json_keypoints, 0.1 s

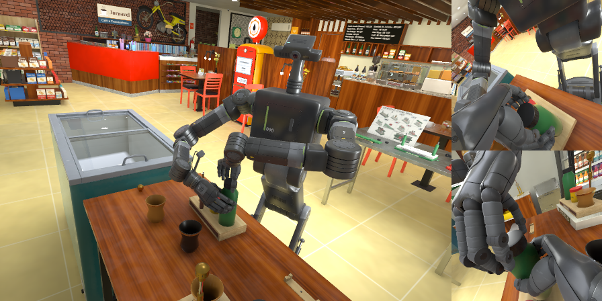R 345 -44 142, -70 50 -51, 57 82 1, 58, tips 16 12 124, 22 83 126, 4 86 125, -12 84 122, -28 81 109. L 346 -42 213, -2 1 -100, 75 66 -1, 61, tips 15 -9 124, 21 -84 125, 4 -85 125, -13 -84 121, -28 -86 109. Base. Camera 1091 396 703, -78 -50 -38, -57 81 10
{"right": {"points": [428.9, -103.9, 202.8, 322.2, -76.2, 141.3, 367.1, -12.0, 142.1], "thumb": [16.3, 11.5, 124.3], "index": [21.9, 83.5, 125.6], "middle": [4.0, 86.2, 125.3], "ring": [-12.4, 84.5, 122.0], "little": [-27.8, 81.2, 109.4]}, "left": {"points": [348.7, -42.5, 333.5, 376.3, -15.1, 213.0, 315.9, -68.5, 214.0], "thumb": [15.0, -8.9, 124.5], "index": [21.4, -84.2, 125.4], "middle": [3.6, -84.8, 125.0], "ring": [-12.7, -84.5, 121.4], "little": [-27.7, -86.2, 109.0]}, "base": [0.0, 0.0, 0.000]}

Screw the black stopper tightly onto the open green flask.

{"right": {"points": [429.1, -103.7, 202.9, 326.6, -70.0, 141.5, 363.1, -18.0, 142.1], "thumb": [17.2, 47.6, 114.5], "index": [20.7, 64.0, 123.3], "middle": [5.2, 73.6, 123.9], "ring": [-12.7, 79.0, 121.7], "little": [-27.7, 81.1, 109.4]}, "left": {"points": [347.8, -42.2, 333.9, 361.0, -5.9, 213.3, 329.5, -80.3, 214.5], "thumb": [15.3, -8.4, 124.4], "index": [21.4, -84.6, 125.4], "middle": [3.6, -84.9, 124.9], "ring": [-12.7, -84.7, 121.4], "little": [-27.8, -86.5, 108.9]}, "base": [0.0, 0.1, 0.000]}
